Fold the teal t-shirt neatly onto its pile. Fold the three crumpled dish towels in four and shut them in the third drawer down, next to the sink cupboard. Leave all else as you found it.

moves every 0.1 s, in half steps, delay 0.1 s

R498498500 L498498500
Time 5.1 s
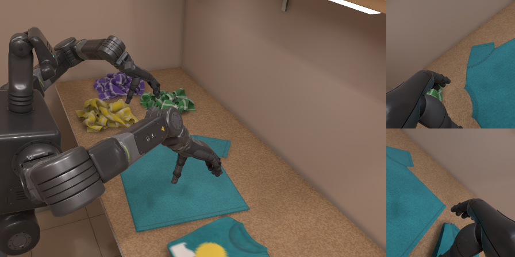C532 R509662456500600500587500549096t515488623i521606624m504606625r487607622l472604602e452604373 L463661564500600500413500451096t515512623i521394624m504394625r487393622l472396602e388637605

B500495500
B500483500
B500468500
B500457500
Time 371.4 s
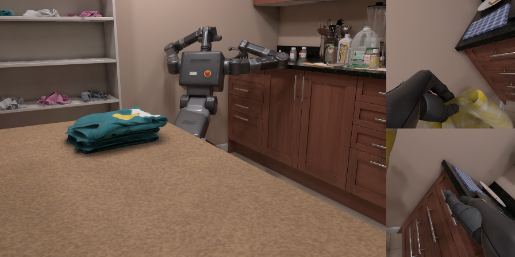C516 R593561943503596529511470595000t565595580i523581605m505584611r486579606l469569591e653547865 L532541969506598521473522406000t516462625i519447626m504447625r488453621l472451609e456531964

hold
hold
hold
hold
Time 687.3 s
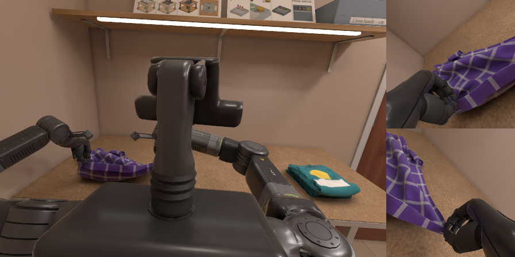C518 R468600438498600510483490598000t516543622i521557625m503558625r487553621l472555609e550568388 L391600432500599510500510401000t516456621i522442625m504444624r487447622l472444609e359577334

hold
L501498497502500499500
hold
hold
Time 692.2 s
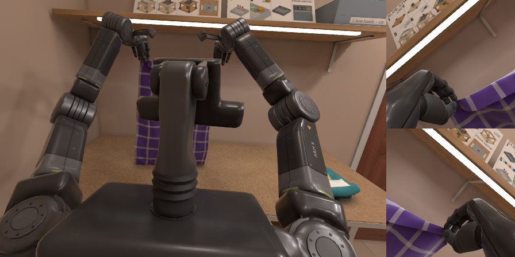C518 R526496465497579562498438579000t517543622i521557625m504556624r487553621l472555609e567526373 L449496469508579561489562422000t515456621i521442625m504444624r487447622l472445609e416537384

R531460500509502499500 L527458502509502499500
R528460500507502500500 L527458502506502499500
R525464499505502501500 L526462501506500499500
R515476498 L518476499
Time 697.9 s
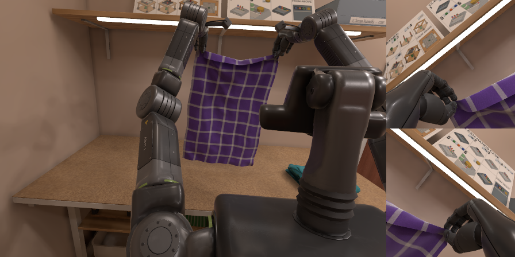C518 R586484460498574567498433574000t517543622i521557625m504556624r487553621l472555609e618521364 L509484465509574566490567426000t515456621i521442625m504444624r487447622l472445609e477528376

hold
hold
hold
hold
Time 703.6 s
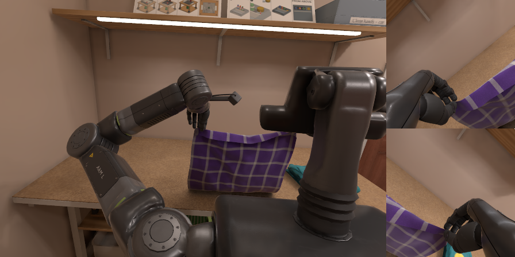C518 R587547401499595532498468595000t517543622i521557625m504556624r487553621l472555609e657546355 L510552406505595532486533406000t515456621i521442625m504444624r487447622l472445609e436554367

R499534459493500500500e513496483 L499534459494500501500e486504488
R498530462493500500500e508502490 L498532462494500501500e488500484
R497530464493500500500e509506495 L499528463493500500500e486494480
R498528466493500500500e509496488 L498526466494500501500e489494486
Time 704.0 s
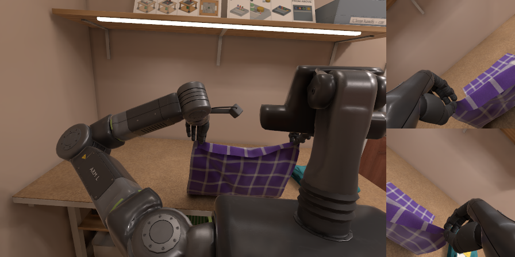C518 R586555393499596528498472596000t517543622i521557625m504556624r487553621l472555609e660545351 L509560397504596527486528405000t515456621i521442625m504444624r487447622l472445609e432553363

R498526466493500500500e509486480 L498526466494500501500e489498490
R498524469e509494488 L498526469494500501500
R498512480497500499500e504496495 L499512482
L500504493
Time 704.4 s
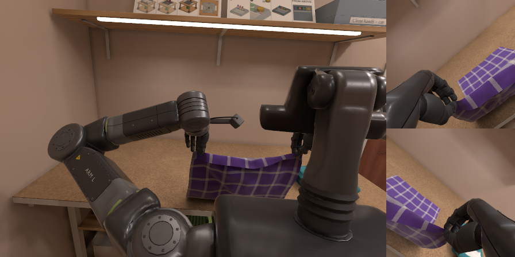C518 R586561386500597524498476597000t517543622i521557625m504556624r487553621l472555609e662544349 L509566390503597523486524404000t515456621i521442625m504444624r487447622l472445609e430553360

R501498497498500501500
hold
hold
hold
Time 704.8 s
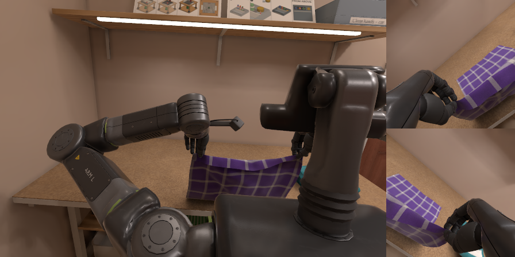C518 R586562385499597523498477597000t517543622i521557625m504556624r487553621l472555609e662543348 L509567390503597523486523404000t515456621i521442625m504444624r487447622l472445609e430553360

R499498498
R497498499
hold
hold
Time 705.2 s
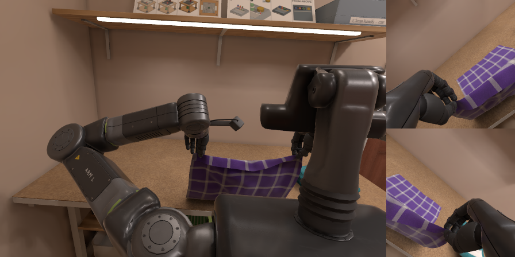C518 R585562385499597522498478597000t517543622i521557625m504556624r487553621l472555609e662543349 L509567390503597523486523404000t515456621i521442625m504444624r487447622l472445609e430553360

hold
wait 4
R501502513 L498502513498500501500
R501508530497500499500 L499506529496500500500
R499512538495500499500 L498510536496500500500
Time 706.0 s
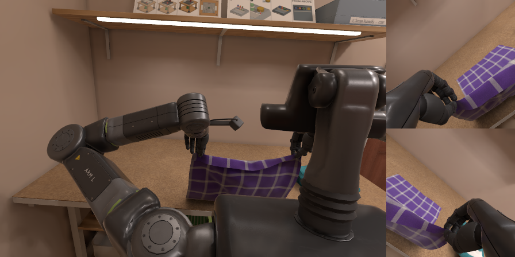C518 R585562387499597522498478597000t517543622i521557625m504556624r487553621l472555609e662544349 L509567391503598522486522403000t515456621i521442625m504444624r487447622l472445609e430553360

R500512539496500500500 L500510535
R499512538496500500500 L500510535497500499500
R499512538496500500500 L500510535496500500500
R501514541496500500500 L499512538496500500500
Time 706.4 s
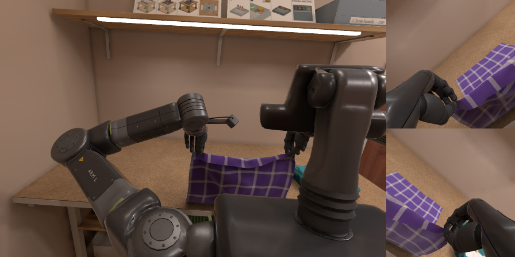C518 R585565396500598518498482598000t517543622i521557625m504556624r487553621l472555609e661547352 L509570400503598518486519403000t515456621i521442625m504444624r487447622l472445609e430556362

R501514544496500500500 L498516540496500500500
R500518547 L499516545496500500500
R502518550497500499500 L500516547
R501520553 L501518548498500501500
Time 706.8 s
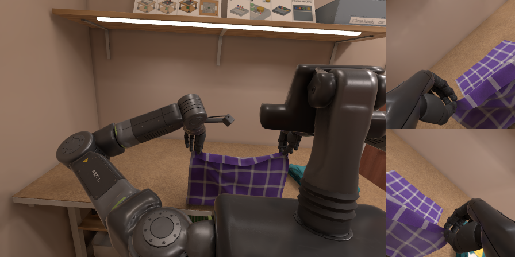C518 R585569406500599514497486599000t517543622i521557625m504556624r487553621l472555609e659550355 L508574409502599514486515402000t515456621i521442625m504444624r487447622l472445609e431559364

R502520555498500501500e489510513 L501520548497500502500
R502524557496500500500 L503520552496500500500
R503524559 L504522554496500500500
R503526559497500499500 L503524556e515508514
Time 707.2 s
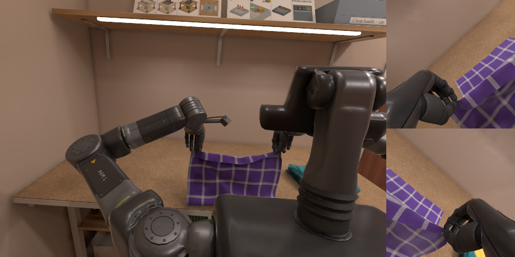C518 R586575419500599511497489599000t517543622i521557625m504556624r487553621l472555609e657553358 L509579421502599511486511402000t515456621i521442625m504444624r487447622l472445609e434562367

R504528558496500500500 L502526555497500499500
R503530556496500500500 L501528553496500500500
R503534556496500500500 L503530552496500500500
R502536555496500500500 L504532549496500500500
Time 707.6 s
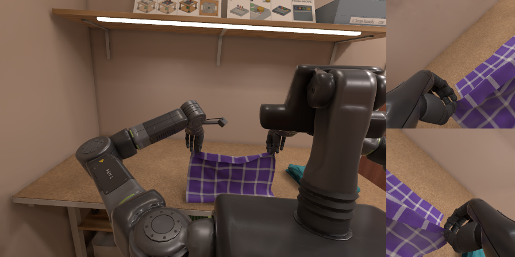C518 R586582432500600507497493600000t517543622i521557625m504556624r487553621l472555609e653557363 L509585433501600507485507401000t515456621i521442625m504444624r487447622l472445609e438565370

R502540550494500501500 L503534547494500501500
R503542547493500500500 L502536546492500502500
R502542546493500500500e473512521 L502540543492500502500
R502542543493500500500 L503540540494500501500
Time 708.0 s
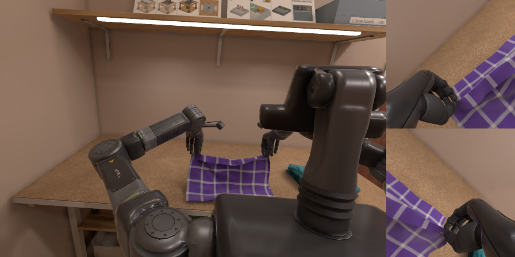C518 R587591443500600501497499600000t517543622i521557625m504556624r487553621l472555609e647561368 L510593444500600501485501401000t515456622i521442625m504444624r487447622l472445609e443568374

R503542540493500500500 L504540537493500500500
R504542537493500500500 L504536535493500500500e526506517
R503542536493500500500 L502536534492500502500
R502540531496502500500 L502534531494500501500
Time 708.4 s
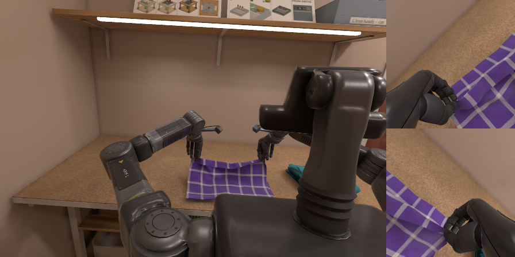C518 R587601452500600494497506600000t517543622i521557625m504556624r487553621l472555609e641564372 L510603452500600495485495401000t515456622i521442625m504444624r487447622l472445609e449571378

R501536530496502500500 L503534528494500501500
R503534528493500500500 L502532527494500501500
R502532527493500500500 L503530524494500501500
R501532525491500501500 L502528522491498501500
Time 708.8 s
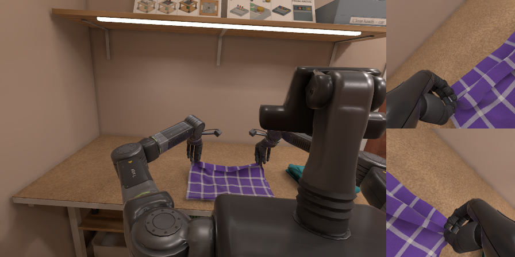C518 R588609459500599489497511599000t517543622i521557625m504556624r487553621l472555609e635568375 L511610459499599489485489402000t515456622i521442625m504444624r487447622l472445609e455573381

R501530525490500499500 L500526523489498502500
R502528522490500499500 L502526522489500502500
R502526520490500499500 L502524520492500502500
R502516511 L502514511496500500500
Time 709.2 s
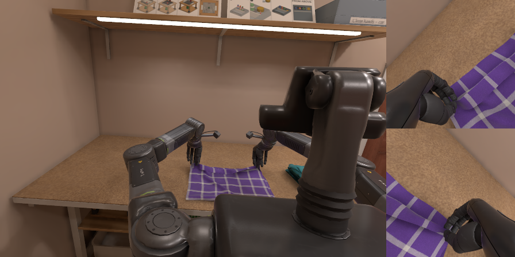C518 R588617465500598480497520598000t517543622i521557625m504556624r487553621l472555609e626570379 L511617464498598481486481403000t515456622i521442625m504444624r487447622l472445609e462574384

hold
hold
L500496496501500502500
L501498497
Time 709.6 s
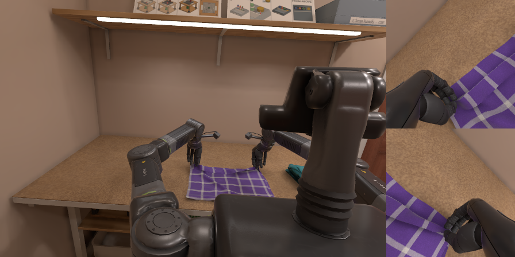C518 R588618465501598479497521598000t517543622i521557625m504556624r487553621l472555609e622571380 L511618465498598480486480403000t515456622i521442625m504444624r487447622l472445609e465575385

hold
hold
hold
R498500501503500501500i499492497 L501498502502500499500t501493498i499507498
R500502507504500500500t500504499i499495498m501500500r500502500l500502500 L501502509504500500500t501494498i499506498m501502500
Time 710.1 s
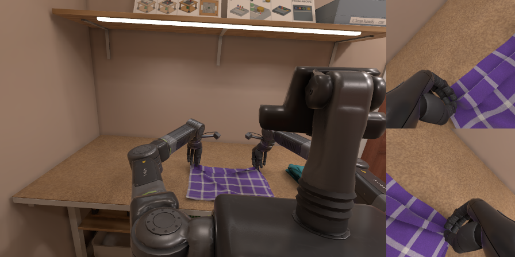C518 R588618466501598479497521598000t517543622i521557625m504556624r487553621l472555609e622571380 L511618465497598480486479403000t515456622i521442625m504444624r487447622l472445609e465575385

R499504510504500500500t499495502i500501500m500503501r500506500l500506500 L502504511504500500500t501498499i500504498m501501500r500498500l500498500
R498504508504500500500t499490502i500503500m500504501r500508500l499508500 L502504511504500500500t500505501i500500499m500498500r500495500l500494500
R498504508505500501500t499486502i500507500m500508501r500509500l499509500 L502502511506500499500t500513502i500495500m500493500r501493499l500491500
R499502510505500501500t499493501i500503500m500503500r500503500l500503500 L501502509506500499500t500511503i500496501m500495501r500493500
